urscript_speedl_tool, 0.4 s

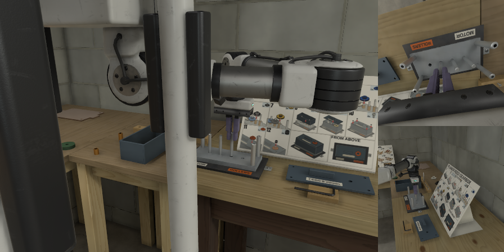R 133 308 850, -1 100 0, -91 -1 42, 9. Base. Camera 399, 0 31 95, 100 1 0

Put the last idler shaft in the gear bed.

speedl(in_tool([0.000, -0.001, 0.023, 0.00, 0.00, 0.00]), a=5)
rq_move(255)
set_base([0.000, 0.000, 0.000])
